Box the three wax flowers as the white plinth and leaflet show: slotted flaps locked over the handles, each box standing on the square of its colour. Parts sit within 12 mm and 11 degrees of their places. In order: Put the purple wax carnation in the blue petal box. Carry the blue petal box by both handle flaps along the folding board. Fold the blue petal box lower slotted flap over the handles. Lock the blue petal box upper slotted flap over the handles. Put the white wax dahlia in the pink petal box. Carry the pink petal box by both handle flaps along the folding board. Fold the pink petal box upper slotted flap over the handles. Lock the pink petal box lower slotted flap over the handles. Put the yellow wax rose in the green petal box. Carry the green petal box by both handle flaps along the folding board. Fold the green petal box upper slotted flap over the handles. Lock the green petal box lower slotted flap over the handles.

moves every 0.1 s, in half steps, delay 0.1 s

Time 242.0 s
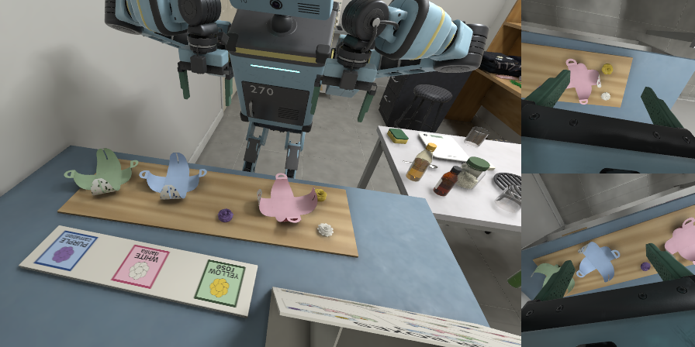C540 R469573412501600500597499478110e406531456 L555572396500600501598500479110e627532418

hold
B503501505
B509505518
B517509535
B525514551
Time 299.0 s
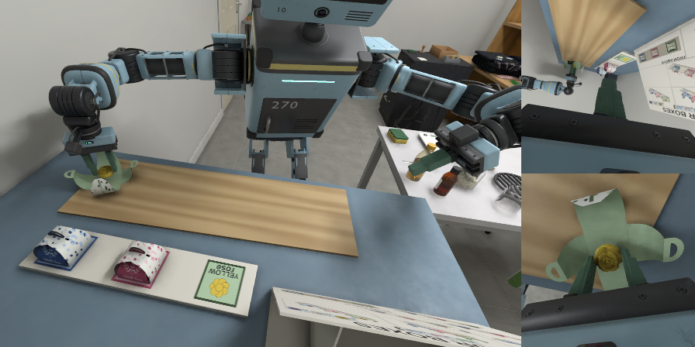C540 R394624388500600500407500463040e394571466 L588580352418557490512500401000e666567424

R498516500
R500508500500500500514
hold
hold
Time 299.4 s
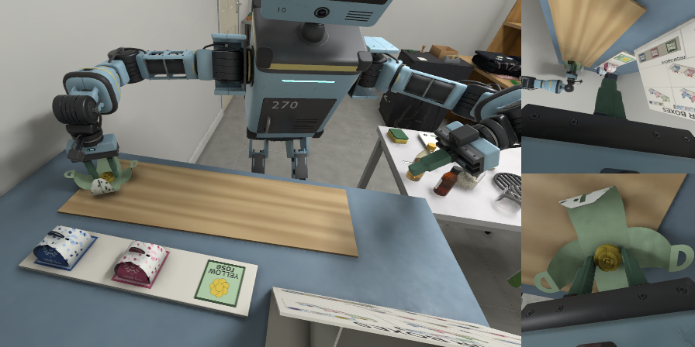C540 R394628388500600500407500463048e394571466 L588580352418557490512500401000e666567424

R500500500
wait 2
R500478500500500500540e500506498
R500454500500500502540e500504500
R502434500496500507540e500502506
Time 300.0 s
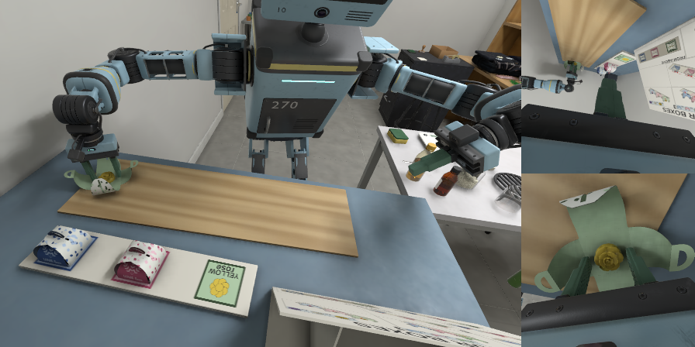C540 R394627388500600500407500463060e394571466 L588580352418557490512500401000e666567424

R507430504494500515535e500500506
R531448510493500521500e501504513
R549474518492500525500e502504517
R551490519493500519500e502504515
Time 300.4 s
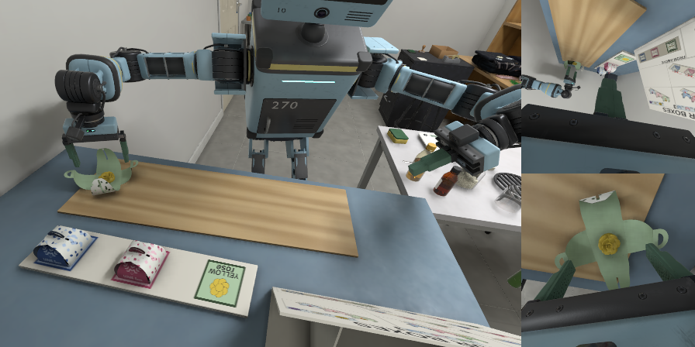C540 R397614389490599496408489463110e394572467 L588580352418557490512500401000e666567424

R543498517496500509500e502502509
R525502508e501500502
Re500500498
R500500500
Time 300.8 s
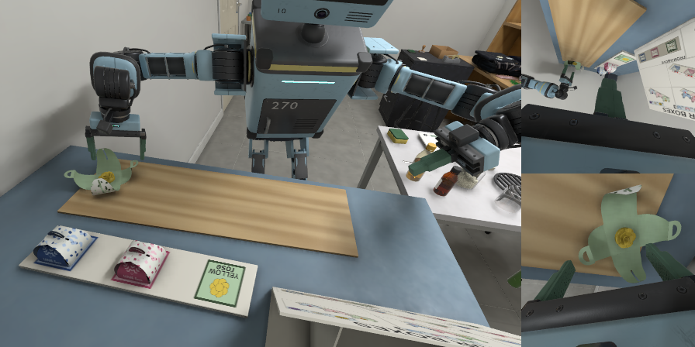C540 R406613393481598492409479464110e394573470 L588580352418557490512500401000e666567424

hold
R500500500499500504500
R498506500492500523500
R498512500486500540500
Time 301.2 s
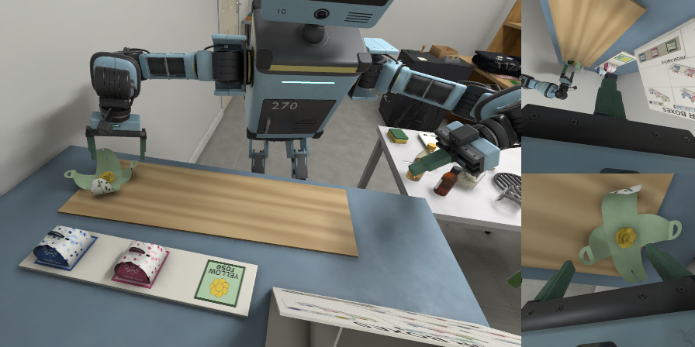C540 R406613393480598492409479464110e394573470 L588580352418557490512499401000e666568424

R494516499487500536500
R487518495490500522500e500502506
R483508494495500511500e501508502
R483492494e500502502
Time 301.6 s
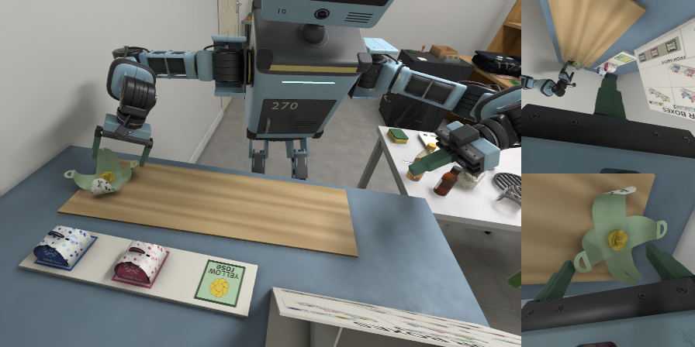C540 R404616392458589484417455467110e395572471 L588580352418557490512499401000e666568424

R481484493500500498500
R479484493504498493500
R474488489506500485500
R468496488508500475500
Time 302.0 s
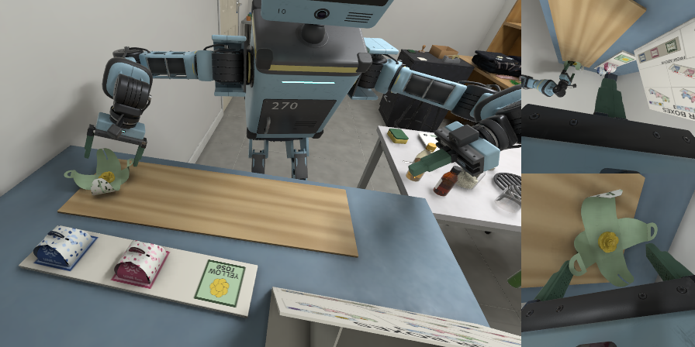C540 R400614391459590484417455467110e395572472 L588580352418557490512500401000e666568424

R461502484512500470500
R457508483513500466500
R455514483513500466500
R453518482512500468500
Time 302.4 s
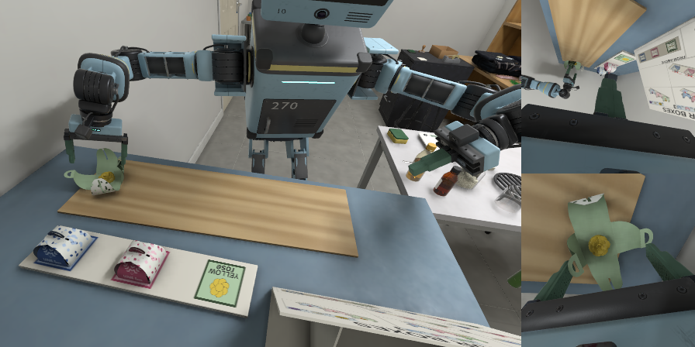C540 R392614388479597492410477464110e394571468 L588580352418557490512499401000e666568424

R459516484511500472500
R466512487508500477500
R479506493505500489500
hold
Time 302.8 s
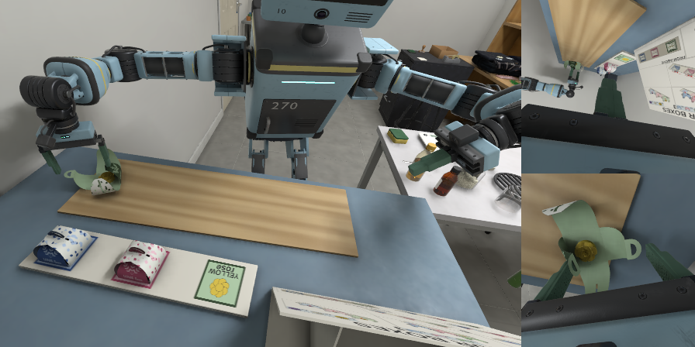C540 R383617384500600500407500463110e394569460 L588580352418557490512500401000e666568424

R500500500500500500500
hold
hold
R500506500506500483500
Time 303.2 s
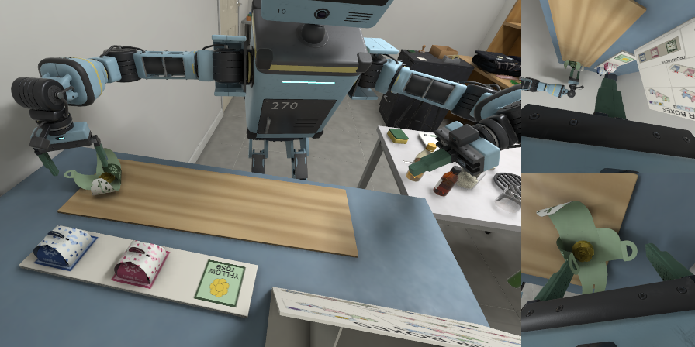C540 R382617384502600501407502463110e394569459 L588580352418557490512499401000e666568424

R504514501515500463500
R508520502521500450500
R513520505521502448500
R523506508513502466500
